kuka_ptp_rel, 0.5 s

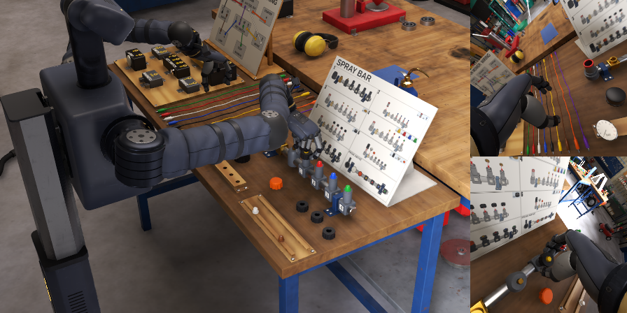R joints 81 -2 -94 60 53 -103 122, 617 -12 955, 1 0 -100, 48 -88 0, 30, tips 13 22 125, 24 67 126, 6 68 125, -9 42 56, -22 41 51. L joints 92 76 -89 124 59 -73 63, 496 328 1061, 0 0 -100, -98 -18 0, 60, tips 15 -9 124, 24 -84 125, 6 -85 126, -10 -40 66, -21 -39 60. Torso joints 742. Base. Camera -231 -1348 1985, 35 76 -55, 89 -45 -5

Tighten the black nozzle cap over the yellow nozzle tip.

R: PTP_REL {A1 3.52, A2 18.51, A3 -5.39, A4 23.51, A5 -3.44, A6 34.38, A7 -41.83}
R: GRIP(36.8)
R: SET_thumb({thumb_x 0.9, thumb_y -1.3, thumb_z 0.1})
R: SET_index({index_x 0.1, index_y 2.6, index_z 0.0})
R: SET_middle({middle_x -0.1, middle_y 1.4, middle_z 0.1})
R: SET_ring({ring_x -0.2, ring_y -0.8, ring_z 2.1})
R: SET_little({little_x 0.3, little_y -1.6, little_z 2.0})
L: PTP_REL {A1 -0.11, A2 0.11, A3 -0.07, A4 -0.07, A5 -0.06, A6 0.22, A7 -0.08}
L: GRIP(60.1)
